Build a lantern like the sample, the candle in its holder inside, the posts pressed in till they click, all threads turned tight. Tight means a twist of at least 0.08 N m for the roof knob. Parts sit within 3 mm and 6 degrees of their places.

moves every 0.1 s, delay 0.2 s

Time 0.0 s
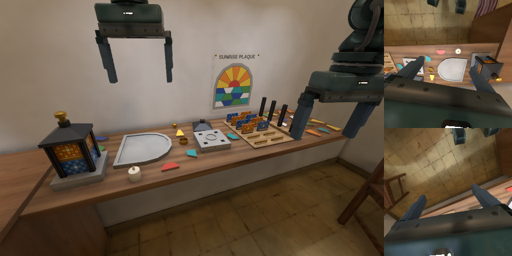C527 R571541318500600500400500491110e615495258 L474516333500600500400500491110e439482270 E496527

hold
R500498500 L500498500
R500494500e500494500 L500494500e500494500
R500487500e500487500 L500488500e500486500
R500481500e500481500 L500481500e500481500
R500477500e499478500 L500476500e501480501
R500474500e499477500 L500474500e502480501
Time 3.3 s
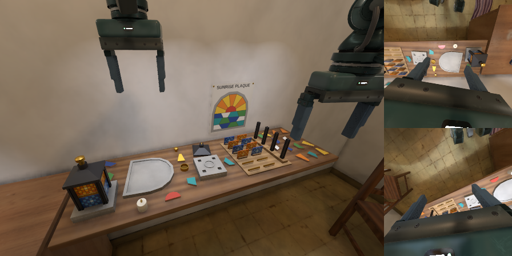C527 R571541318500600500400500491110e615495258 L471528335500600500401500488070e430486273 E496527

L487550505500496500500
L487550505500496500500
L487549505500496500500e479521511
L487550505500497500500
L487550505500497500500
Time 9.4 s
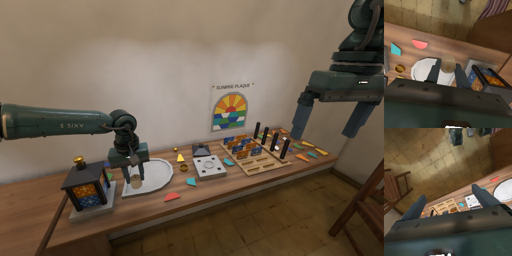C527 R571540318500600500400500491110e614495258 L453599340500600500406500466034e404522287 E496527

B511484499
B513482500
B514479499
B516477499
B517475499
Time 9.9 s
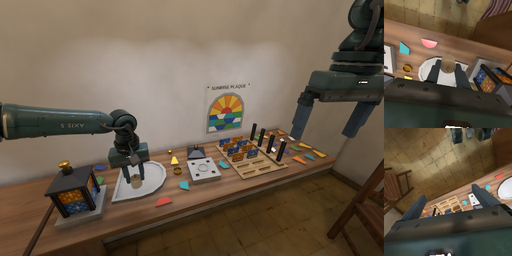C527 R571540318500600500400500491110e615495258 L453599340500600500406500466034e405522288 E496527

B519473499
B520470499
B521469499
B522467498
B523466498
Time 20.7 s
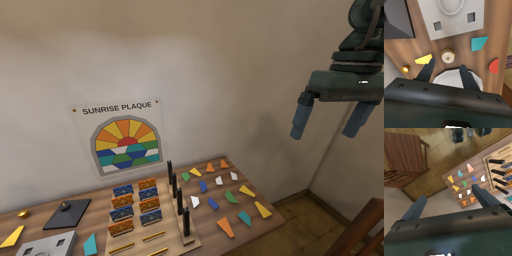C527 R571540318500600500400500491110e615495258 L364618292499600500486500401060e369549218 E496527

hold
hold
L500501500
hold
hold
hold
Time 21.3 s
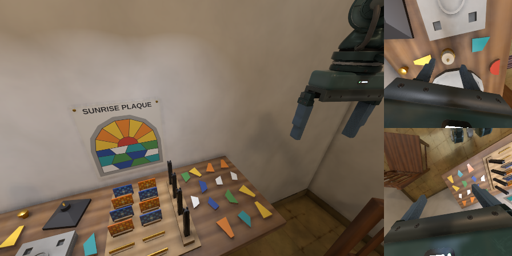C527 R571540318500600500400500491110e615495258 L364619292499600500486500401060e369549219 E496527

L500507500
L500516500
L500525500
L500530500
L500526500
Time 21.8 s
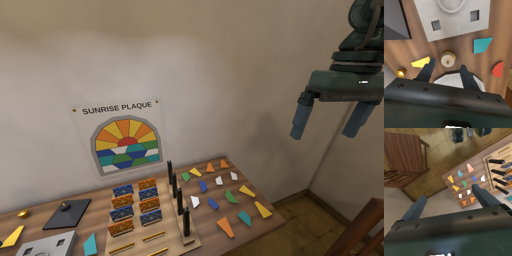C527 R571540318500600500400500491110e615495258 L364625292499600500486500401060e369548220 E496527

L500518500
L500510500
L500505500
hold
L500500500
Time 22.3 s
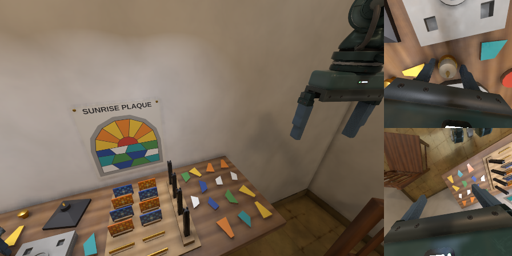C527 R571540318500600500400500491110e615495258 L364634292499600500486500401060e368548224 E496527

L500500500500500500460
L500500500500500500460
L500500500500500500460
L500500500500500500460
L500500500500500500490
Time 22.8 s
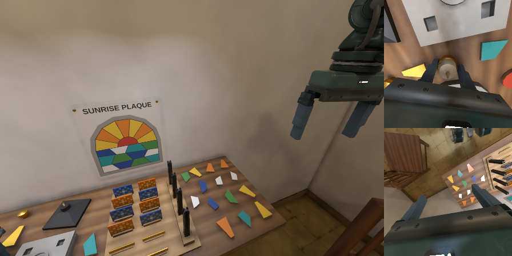C527 R571540318500600500400500491110e615495258 L364634292499600500486500401044e368548224 E496527

L500500500500500500490
L500500500500500500490
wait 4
L500492500
L501483500
L504471500
L510465500
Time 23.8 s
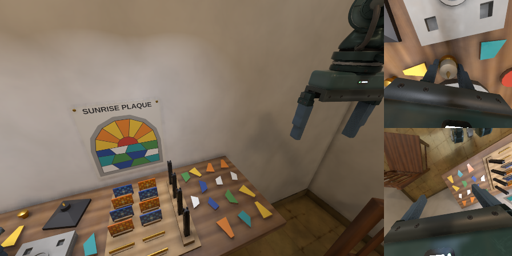C527 R571540318500600500400500491110e615495258 L364630292499600500486500401043e368548222 E496527

L525471501
L539483501
L546491501
L548494501
L545496501
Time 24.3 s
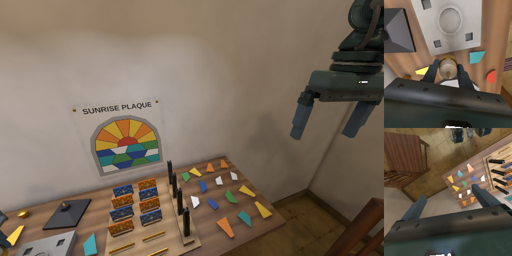C527 R571540318500600500400500491110e615495258 L381618293499600500487500401043e369548220 E496527

L540497501
L526503501
L512509500
L503510500
L500507500
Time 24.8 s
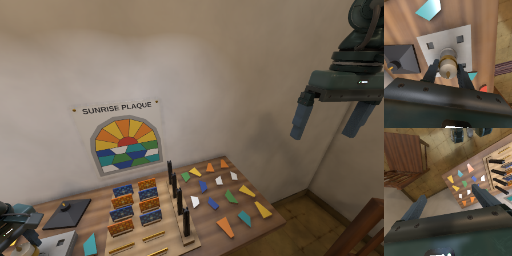C527 R571540318500600500400500491110e615495258 L396620293499600500487500401043e368547226 E496527

L500505500
hold
hold
hold
hold
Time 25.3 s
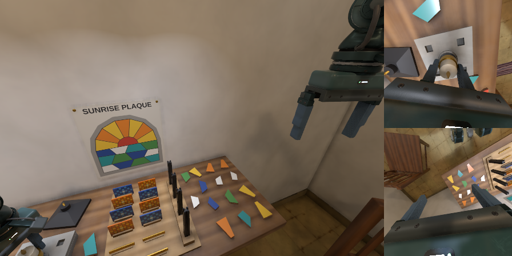C527 R571540318500600500400500491110e615495258 L396622294499600500487500401043e368547227 E496527

hold
hold
L500505501
L500510501
L500511500
L500508500
L500504500
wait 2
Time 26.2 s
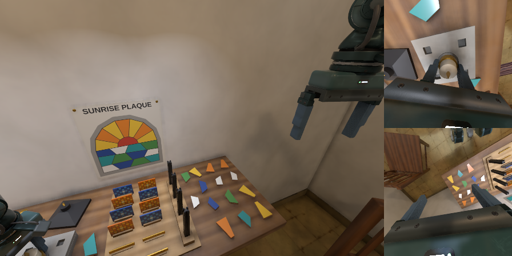C527 R571540318500600500400500491110e615495258 L396626294499600500486500401043e368547228 E496527

L500500500500500500513
hold
hold
hold
hold
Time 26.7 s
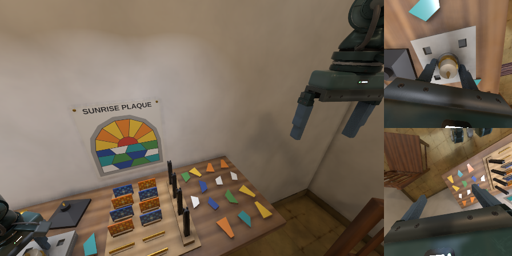C527 R571540318500600500400500491110e615495258 L396626294499600500486500401056e368547228 E496527

hold
E508503
E532511
E565523
E597534
E618542
E622543
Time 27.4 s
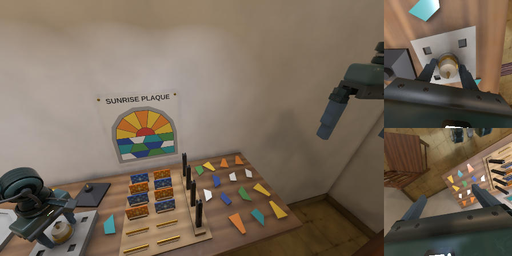C532 R589538302500600500401500513110e619493234 L413625316499600500465500406056e372546258 E508532

E608538
E577527
hold
hold
hold
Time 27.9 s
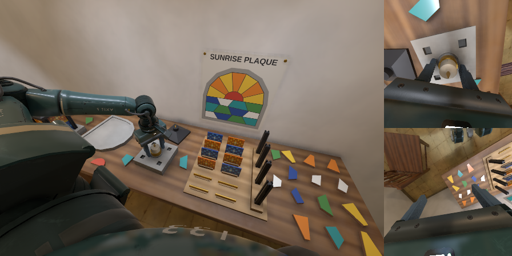C542 R615534251500600500420500560110e607489177 L469620350499600500423500436056e404542320 E538542

hold
hold
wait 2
L500491500
L500480500
L502467499500499500500
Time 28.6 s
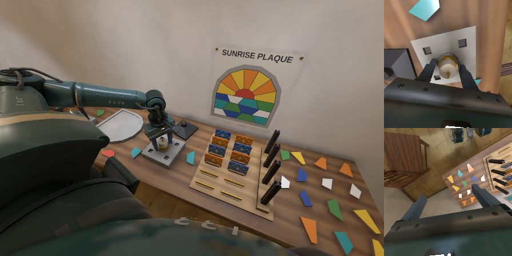C542 R615534249500600500422500562110e606489175 L471618351500600501422500437056e406541322 E539542

L506461497500498500478
L523470491500496500500
Re500500500 L539483484500494500500e526489524
L548490481499493501500
L549489481500493500500
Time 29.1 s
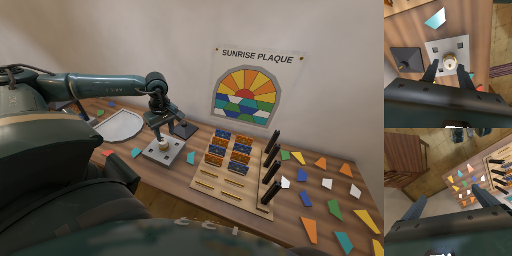C542 R615534249500600500422500562110e606489175 L483603347500600501427500432034e409539325 E539542

L549490480500493500500
L549490480500493500500
L548491481499492500500e550487521
L548491480499492499500e549486516
L549490480500493499500e551488513
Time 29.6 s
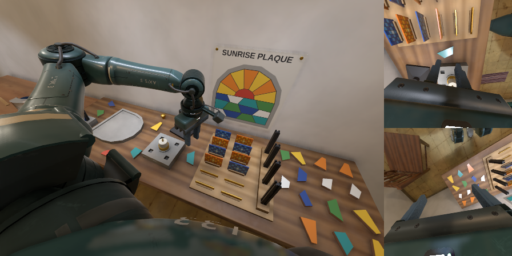C542 R615534249500600500421500562110e606489175 L507599338498600500436499423034e433532340 E539542

L549489481500493500500e552489509
L548489481500493500500e552489505
L548490481500492500500e552491501
L548490481500492499500e551492497
L548491481500493499500
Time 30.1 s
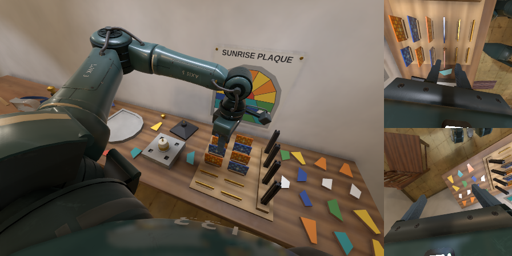C542 R615534249500600500422500562110e606489175 L536593327498600500448499414034e462525344 E539542

L549490480500493499500
L548490480500493500500
L546490482500493500500
L542492484500494499500
L527501489500496499500
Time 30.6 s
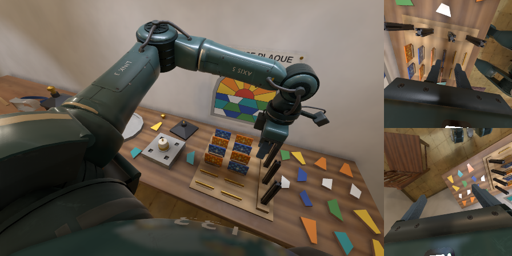C542 R615534249500600500422500562110e606489175 L559588318498600500459499409034e488523339 E539542

L513509495
L504510499501499500500
L501506500
L500503500
hold
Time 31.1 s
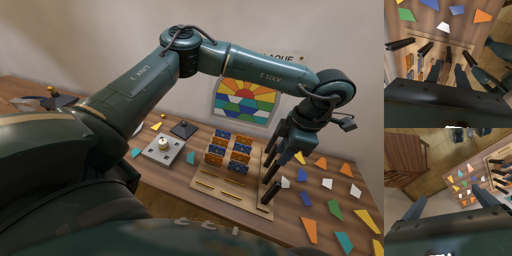C542 R615534249500600500422500562110e606489175 L567590314498600500463500407034e496524336 E539542

hold
hold
hold
L500507499499500499500
L499514498
L499524499499500499500
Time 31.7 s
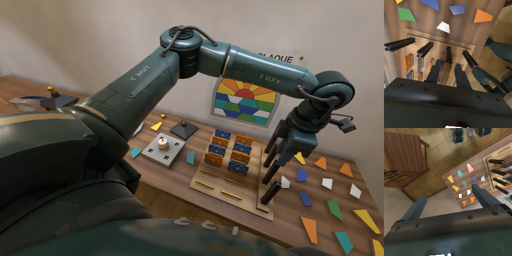C542 R615534249500600500422500562110e606489175 L567593314499600499463499407034e496525336 E539542

L500531500
L500534500
L501532500e505512499
L500525500e504509499
L500516500
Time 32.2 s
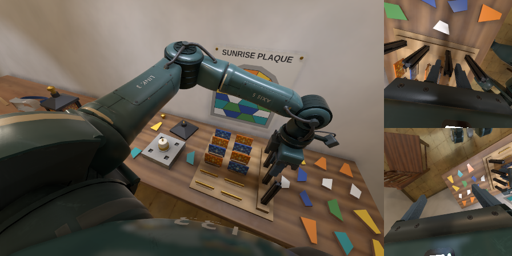C542 R615534249500600500421500562110e606489175 L566607314500600499463499407034e497533337 E539542

L500509500
L500504500
hold
hold
L500500500500500500466
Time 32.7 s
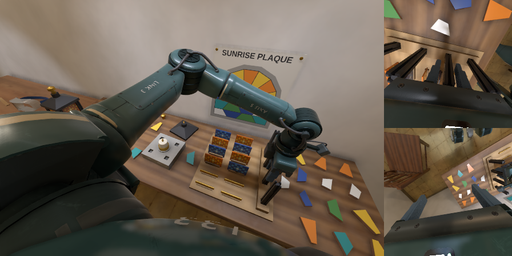C542 R615534249500600500422500562110e606489175 L566612314500600499463499407034e498535336 E539542

hold
hold
hold
hold
hold
hold
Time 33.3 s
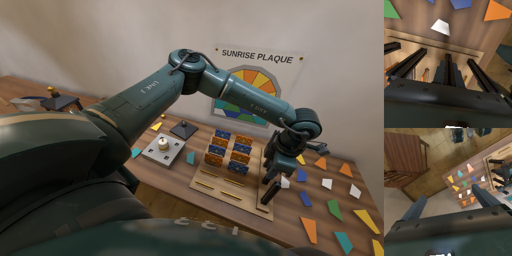C542 R615534249500600500422500562110e606489175 L566612314500600499463499407016e498535336 E539542

hold
L500490500
L499479500
L495466501
L488458503500501500500
L474463508
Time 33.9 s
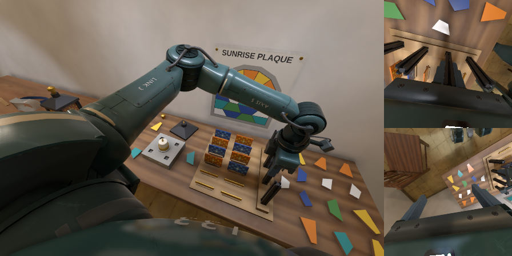C542 R615534249500600500422500562110e606489175 L566604314500600499463499407016e496531337 E539542

L460475513
L451487516500501501500
L448494516
L447498516500501501500
L446498517e444498504
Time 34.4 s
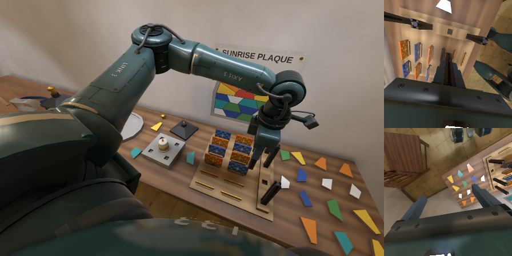C542 R615534249500600500422500562110e606489175 L542592321500600499461500408016e474524343 E539542

L446499517500501501500
L447498516
L447498517500501501500
L447498517
L446498517500501501500
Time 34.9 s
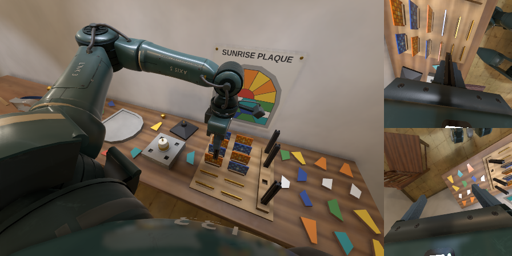C542 R615534249500600500422500562110e606489175 L514590330500600500460500409016e443526342 E539542

L447498516
L447498517500501500500
L447498517
L447498517500501501500
L447498517
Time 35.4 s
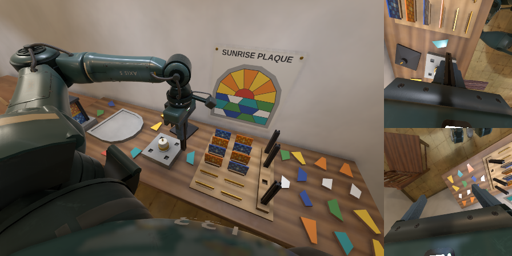C542 R615534249500600500422500562110e606489175 L485589338500600500458500409016e413535329 E539542

L448500517500501501500
L450505516
L459519513500501501500e479516470
L470531510e487515478
L485531506e494507489
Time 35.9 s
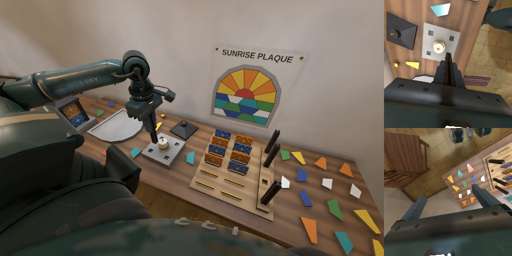C542 R615534249500600500422500562110e606489175 L462592345499600499457499410016e396545310 E539542

L495523502
L499514500
L500508500
L500504501
L500502501
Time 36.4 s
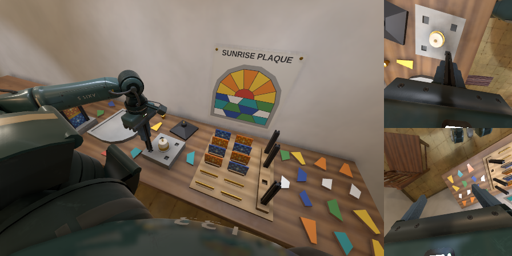C542 R615534249500600500422500562110e606489175 L458604346499600500457499410016e395546307 E539542

hold
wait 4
L500504500
L500507501
L500508501
L500507500
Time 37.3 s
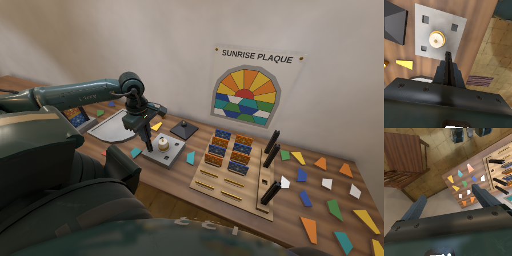C542 R615534249500600500422500562110e606489175 L458605347499600500457499410016e395546307 E539542

hold
L500501500
hold
hold
L500504500
L500507500
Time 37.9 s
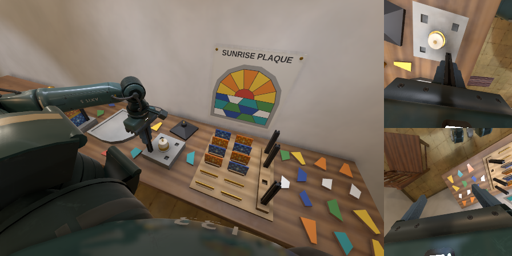C542 R615534249500600500422500562110e606489175 L458607347499600500457499410016e395546307 E539542

L500509500
L500509500
L499510500
hold
hold
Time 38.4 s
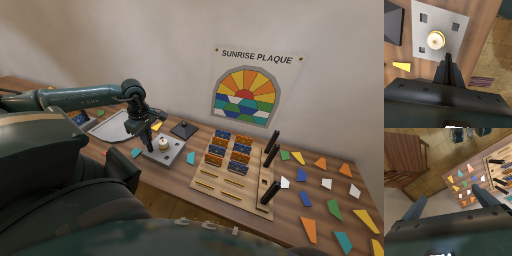C542 R615534249500600500422500562110e606489175 L458609347499600500457500410016e395546308 E539542

hold
L500504500
L500501500500500501514
L500500500
hold
hold
